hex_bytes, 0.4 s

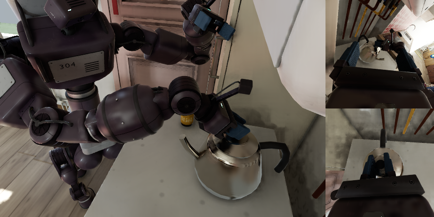R 192 361 378, 83 56 -1, 0 -1 -100, 22. L 168 200 646, 34 11 -93, -84 -42 -35, 94. Camera 1414, 0 62 78, 100 0 0

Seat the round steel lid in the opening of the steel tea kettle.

8027FB7FE800800800A7F800800800800800800000
